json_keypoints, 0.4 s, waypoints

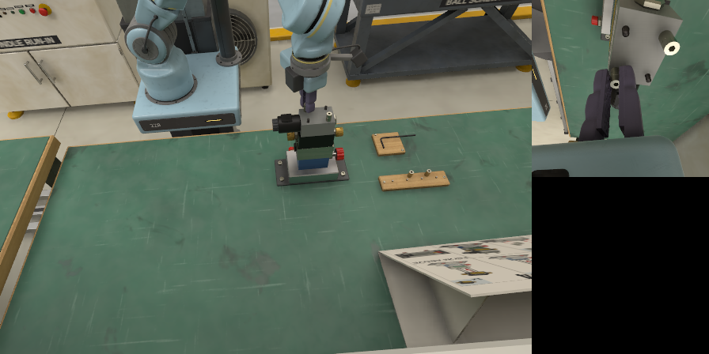R 411 379 215, 2 3 -100, 92 40 3, 9. Base. Camera 873 287 654, -56 -1 -83, 6 100 -5
{"arm": {"points": [408.5, 375.4, 335.2, 397.4, 373.2, 214.9, 423.9, 384.9, 215.7]}, "base": [0.0, 0.0, 0.000]}

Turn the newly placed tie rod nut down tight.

{"arm": {"points": [399.7, 371.3, 333.3, 389.7, 373.2, 213.3, 409.8, 371.1, 213.3]}, "base": [0.0, 0.1, 0.000]}
